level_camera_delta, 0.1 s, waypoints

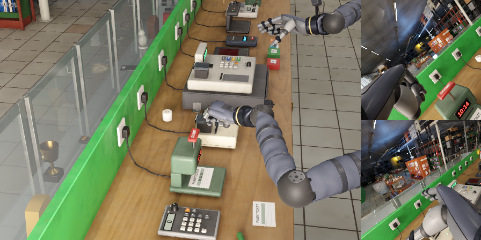R 295 613 1688, -86 48 -16, -28 -20 94, 96, tips 15 -12 123, 21 106 124, 4 106 125, -13 107 122, -28 104 102. L 86 842 1471, -46 81 35, 65 58 -49, 0, tips 22 -44 81, 18 -47 124, 6 -43 74, -10 -40 66, -22 -38 60. Camera 1143, -1 49 87, 100 1 0

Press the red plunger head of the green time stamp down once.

R500500501 L507499491500500499500t500500500i500499501m500500500r500500501l500500500
